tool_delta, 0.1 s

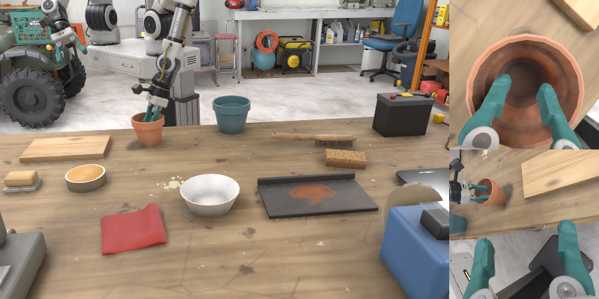R -518 246 1257, 42 70 -58, -91 35 -23, 72. L -241 425 1093, -35 91 -20, -51 0 86, 30. Camera 498, 0 43 90, 100 0 0

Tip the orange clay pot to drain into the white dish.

R499500500500500500500 L498501509500501499540
